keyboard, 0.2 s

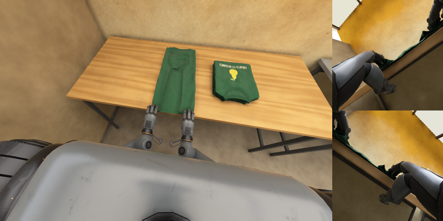R 128 667 305, 13 53 84, 9 -85 52, 67, tips 17 13 124, 28 96 125, 6 98 125, -17 91 121. L -73 662 338, 13 54 83, -9 84 -53, 60, tips 17 -12 124, 27 -89 125, 6 -90 125, -16 -82 121. Base. Head 9 62. Camera 642, 0 88 47, 100 0 0

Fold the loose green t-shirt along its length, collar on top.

R> r3 s3 x8 thumb 0 4 0 index 0 2 0 middle 0 1 -1 L> r2 s1 x6 thumb 0 -4 0 index 0 0 -1 ring 1 7 0
